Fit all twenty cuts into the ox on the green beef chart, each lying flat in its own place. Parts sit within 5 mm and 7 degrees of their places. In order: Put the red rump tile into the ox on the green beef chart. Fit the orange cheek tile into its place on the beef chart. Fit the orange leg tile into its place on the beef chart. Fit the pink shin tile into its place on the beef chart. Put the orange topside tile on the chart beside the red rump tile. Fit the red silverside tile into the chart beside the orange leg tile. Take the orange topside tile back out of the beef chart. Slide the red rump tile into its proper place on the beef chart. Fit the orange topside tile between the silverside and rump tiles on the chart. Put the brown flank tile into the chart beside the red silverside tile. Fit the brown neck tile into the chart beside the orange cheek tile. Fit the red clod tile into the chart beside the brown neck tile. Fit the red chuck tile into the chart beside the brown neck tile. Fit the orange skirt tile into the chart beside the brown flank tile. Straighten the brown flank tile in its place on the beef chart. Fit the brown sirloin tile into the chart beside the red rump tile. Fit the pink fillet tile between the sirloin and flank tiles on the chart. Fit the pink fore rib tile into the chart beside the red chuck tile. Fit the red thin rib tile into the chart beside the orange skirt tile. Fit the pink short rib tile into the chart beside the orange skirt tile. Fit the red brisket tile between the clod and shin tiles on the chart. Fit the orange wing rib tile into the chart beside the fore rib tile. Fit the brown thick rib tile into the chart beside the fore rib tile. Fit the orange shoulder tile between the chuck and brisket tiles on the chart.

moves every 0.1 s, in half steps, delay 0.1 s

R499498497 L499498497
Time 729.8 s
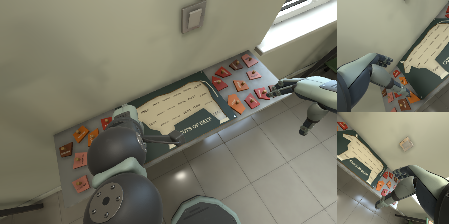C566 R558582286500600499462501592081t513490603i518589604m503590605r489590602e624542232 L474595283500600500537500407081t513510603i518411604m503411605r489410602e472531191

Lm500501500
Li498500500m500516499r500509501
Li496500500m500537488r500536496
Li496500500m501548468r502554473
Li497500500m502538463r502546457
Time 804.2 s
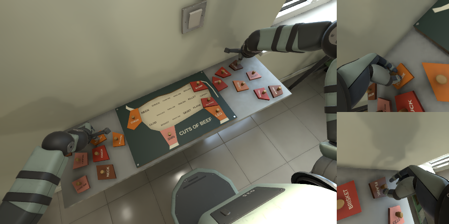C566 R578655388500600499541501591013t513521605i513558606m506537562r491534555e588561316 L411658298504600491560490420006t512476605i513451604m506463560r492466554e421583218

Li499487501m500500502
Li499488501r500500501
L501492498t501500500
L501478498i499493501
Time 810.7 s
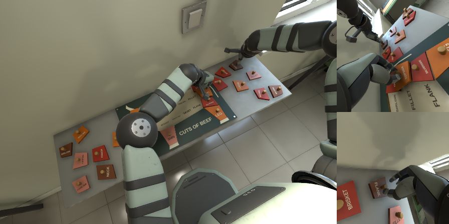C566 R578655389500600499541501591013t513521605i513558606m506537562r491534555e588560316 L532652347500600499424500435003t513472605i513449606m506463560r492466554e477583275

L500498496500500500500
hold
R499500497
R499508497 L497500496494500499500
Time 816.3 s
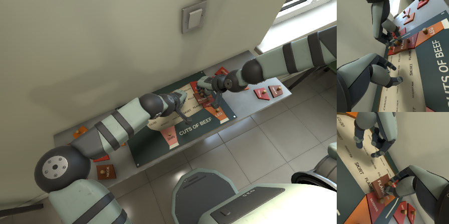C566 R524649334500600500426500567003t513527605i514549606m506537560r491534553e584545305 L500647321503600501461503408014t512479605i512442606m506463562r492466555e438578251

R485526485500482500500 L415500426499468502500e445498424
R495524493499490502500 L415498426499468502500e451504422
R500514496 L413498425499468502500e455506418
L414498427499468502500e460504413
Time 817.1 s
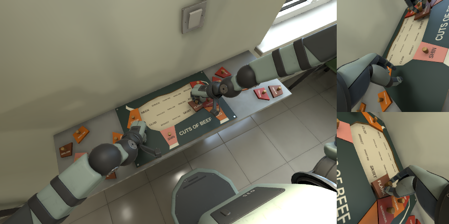C566 R521654331499600499418500557003t513527605i514549606m506537560r491534553e583549308 L465647292502600501504501400014t512479605i512442606m506463562r492466555e421579218

L414498427499468502500e491528401
L414498427497468501500
L414498427497468501500
L417500429499468502500
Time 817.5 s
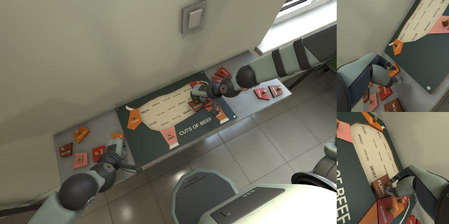C566 R521654332499600499418500557003t513527605i514549606m506537560r491534553e583548308 L443647275501600501530501405014t512479605i512442606m506463562r492466555e420587191

L424502435499468502500
L435504443499470502500
L452508459497474501500
L469514472497478501500
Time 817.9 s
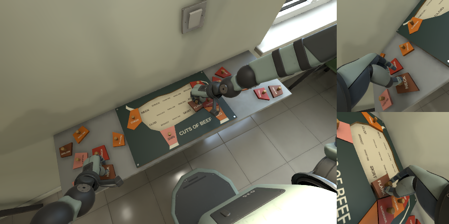C566 R521654331499600499418500557003t513527605i514549606m506537560r491534553e583549308 L428648262500600501551500414014t512479605i512442606m506463562r492466555e423594177

L485518485499486502500
L495516493
L501510498500498500500
hold
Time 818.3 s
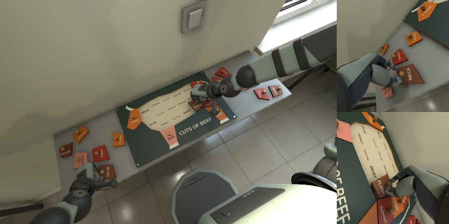C566 R521654332499600499418500557003t513527605i514549606m506537560r491534553e583549308 L424651260500600500558500418014t512479605i512442606m506463562r492466555e424595176

hold
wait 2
R503500499
R504500500 L504496500
hold
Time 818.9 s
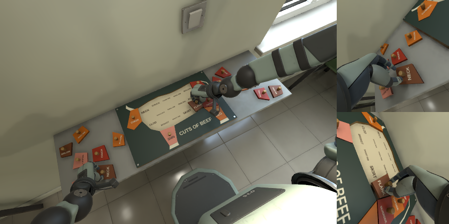C566 R521654332499600499418500557003t513527605i514549606m506537560r491534553e583549308 L424651260500600500558500418014t512479605i512442606m506463562r492466555e423595176

hold
L504498500
hold
L503500499
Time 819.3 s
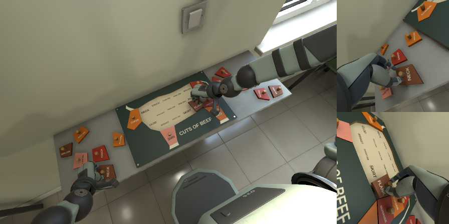C566 R521654332499600499418500557003t513527605i514549606m506537560r491534553e584549308 L425651260500600500558500418014t512479605i512442606m506463562r492466555e423595177

R504500502497504501500 L502510501
R504502505492508503500 L501520503t500498500i500504500
R505502503492506503500 L499524502501500503500t500494500i500508500
R504502500 L501524498
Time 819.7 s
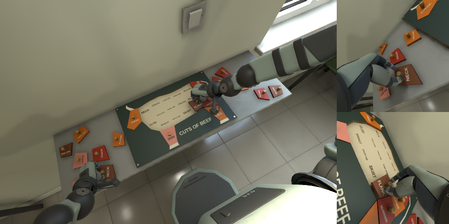C566 R521655332498600495420502560003t513527605i514549606m506537560r491534553e584549309 L424655261500600500558500418011t512477605i512445606m506463562r492466555e423595177

R503504499 L504514497t500494500i501508500
R503508499 Lt500494499i501508499
R503510499 Li501505499
R504510497t501503499i500498499 Lt500497499i501505498
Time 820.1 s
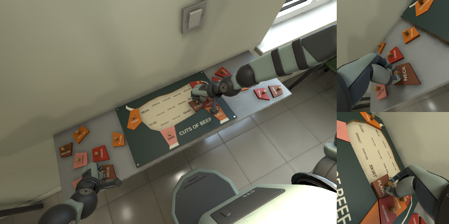C566 R521656332498600495420502560003t513527605i514549606m506537560r491534553e584550309 L425657260499600500558501418003t512473605i513451606m506463562r492466555e423595176

R505508498t500501500i500499500 Lm500500499r500500499
R506506497t500499500i500501500 Lm500500498
Lr500500498
Rt500499500i500501500
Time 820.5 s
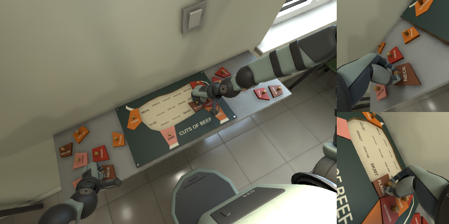C566 R522657332498600495420502560004t513527605i513550606m506537560r491534553e584551310 L425657260499600500558501418004t512473605i513451606m506463561r492466554e423595176

Rt500498500i500501500
Rt500497500i500503500
Rt500494500i499509500m500500501r500500501
Ri499510500
Rt500497500i499510499r500500502
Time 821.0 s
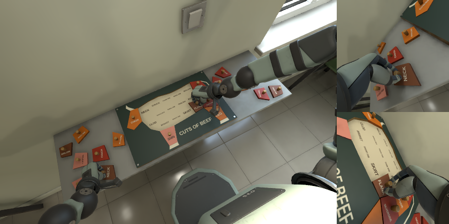C566 R522657332498600495420502560010t512522605i513554605m506537560r491534553e584551310 L425657260499600500558501418004t512473605i513451606m506463560r492466553e423595176

Ri499507499m499500501
Ri499503500
R503494499i500498501m500500501 L502490501
R503478499i500496501 L504470502500502500500
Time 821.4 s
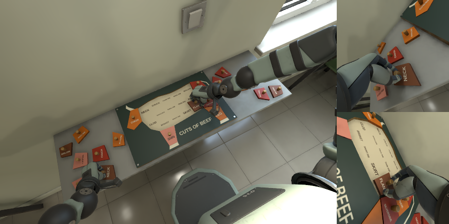C566 R522658332498600495420502560016t512520605i512562605m505537561r491534555e584551310 L425657260499600500558500418004t512473605i513451606m506463560r492466553e423595177

R504466500499504502500 L506452506500506500500
R506464501501510503500 L511448513500514500500
R508472502502516501500 L518456525500524500500t501497499
R513482509501528498500 L529468544500534500500
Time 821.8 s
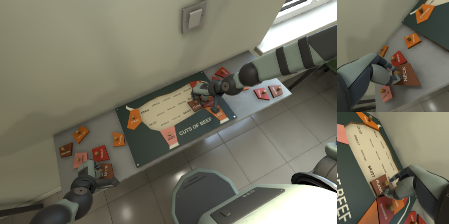C566 R522651332497600495423501564015t512520605i512558606m506537562r491534555e586546306 L426648263499600500552500415004t512473605i513451606m506463560r492466553e423593179

R520490517501542498500 L537480563500538500500
R529494527500552500500 L545490578500540500500
R537498533500558500500 L550496585500542500500
R544498537501560498500 L554498587500542500500e490476587
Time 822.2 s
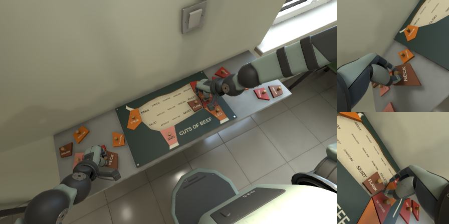C566 R527650337497600496447502585014t512520605i512558606m506537562r491534555e581544303 L434645277499600500526500403004t513474605i513451606m506463560r492466553e420586192

R546498538501560498500 L554498587500542500500e495480590
R545498539501560498500 L554498587500542500500
R545500539501560498500 L554496587502540501500
R545500539501560498500 L554498587502540501500
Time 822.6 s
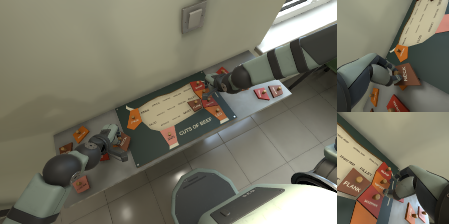C566 R536650345498600498487502599014t512520605i512558606m506537562r491534555e574544302 L445645295499600499496499400004t513474605i513451606m506463560r492466553e420581211

R546500538501560498500 L553498589501542498500
R547500539501560498500 L553498589500542500500
R545500539501560498500 L551498583502540501500
R540502535501560498500 L547500574502540501500
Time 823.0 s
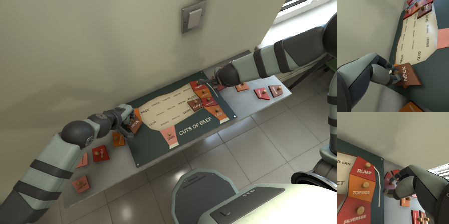C566 R545650354499600499530502595014t512520605i512558606m506537562r491534555e569547303 L455645314499600499466499406004t513474605i513451606m506463560r492466553e425579231

R533504527501556498500 L539506563500540500500
R525510518499548497500 L529516544500534500500e531514562
R515516510499536497500 L517522527500524500500e521522542
R507518504501522498500 L510524512501514498500e510522523
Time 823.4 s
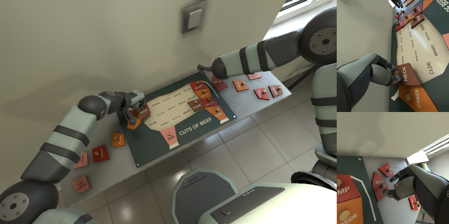C566 R551652359500600498564501577014t512520605i512558606m506537562r491534555e563553306 L463648326499600499443499418004t513474605i513451606m506463560r492466553e431581243

R503516499500510500500 L505520503503508499500
R503510499500504500500 L502512496
hold
hold
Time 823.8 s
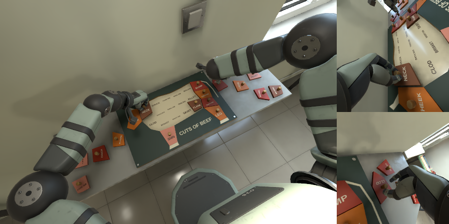C566 R551655360501600499570501572014t512520605i512558606m506537562r491534555e562556307 L463651327500600500438500421004t513474605i513451606m506463560r492466553e432582244

hold
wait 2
R502498496
L499498497
hold
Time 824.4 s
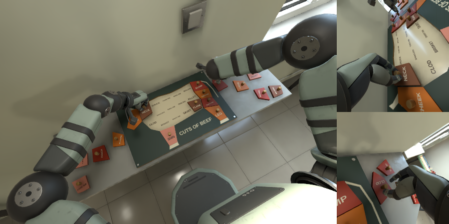C566 R551655360501600499569500572014t512520605i512558606m506537562r491534555e562556307 L463651327500600500439500421004t513474605i513451606m506463560r492466553e432582244

hold
hold
R503510499 L504502502497502501500
R503520499t500502500i500496500 L504504505493506501500
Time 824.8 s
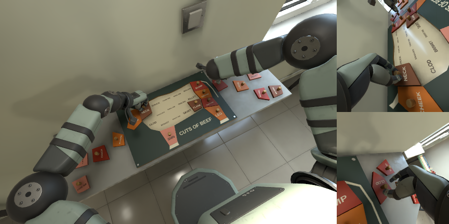C566 R551656360501600499569500572014t512520605i512558606m506537562r491534555e562556307 L463651327500600500438500421004t513474605i513451606m506463560r492466553e432582245

R503524499t500505500i500493500 L504506502
R503522499t500505500 L503504499
R501512498502500501500t500505500i501493500 L502506496
Rt500505500i501493500 L502506496
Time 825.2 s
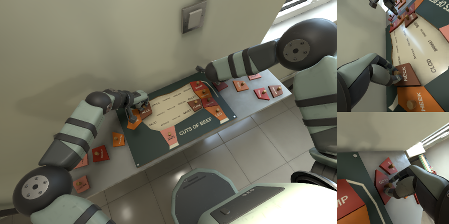C566 R552660360501600499570500572007t512524605i513552606m506537562r491534555e561559309 L463653328499600497437497423004t513474605i513451606m506463560r492466553e433582247

Rt500505500i501493500 L501508498500498500500
Rt500501499i500497499 L498508499i500502499
Rt501503499i501496498 L498508499500494500500t500499500i500501500
Rm500500499r500500499 L496504498502492501500t500501500i500499500
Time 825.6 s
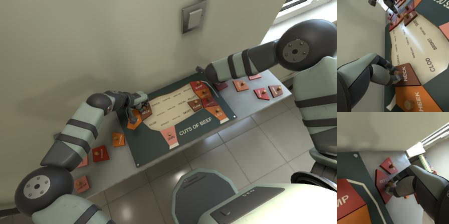C566 R552660360500600499569500572004t512526605i513548606m506537562r491534555e561559309 L463655328500600497438497421004t513474605i513451606m506463560r492466553e433584247

hold
Rt500503499m500500498r500500498 Lt500501500i500499500
Lt500502500i500499500
Lt500503500i499497500
